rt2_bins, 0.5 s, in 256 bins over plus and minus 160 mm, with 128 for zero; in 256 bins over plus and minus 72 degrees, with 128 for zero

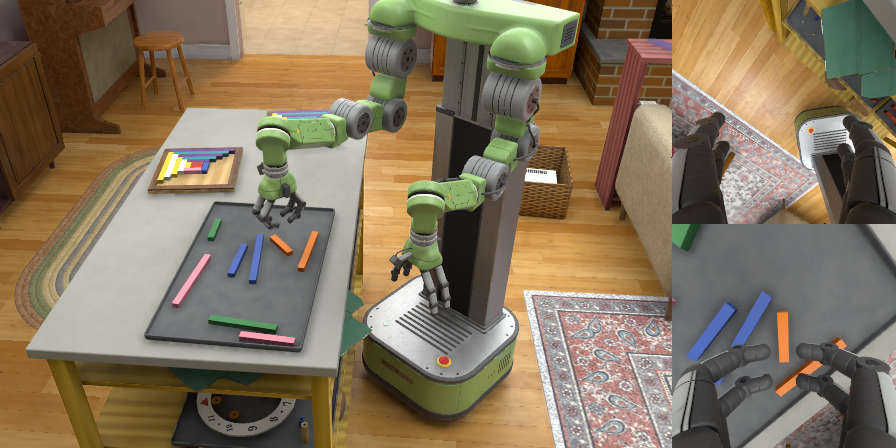R 568 -136 887, 0 0 -100, -99 16 0, 24, tips 18 -20 130, 18 20 130, -18 20 131, -18 -21 131. L 473 257 833, 0 0 -100, -19 -98 0, 126, tips 18 74 147, 18 -74 147, -18 -74 147, -18 74 147. Base. Camera 1432 983 1848, -57 -60 -57, -72 70 -2

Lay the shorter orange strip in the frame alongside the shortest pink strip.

0 128 128 114 128 128 128 206 128 128 128 128 128 128 128 128 128 128 128 128 128 128 128 128 128 128 0 128 128 128 128 128 128 128 128 128 128 128 128 128 128 128
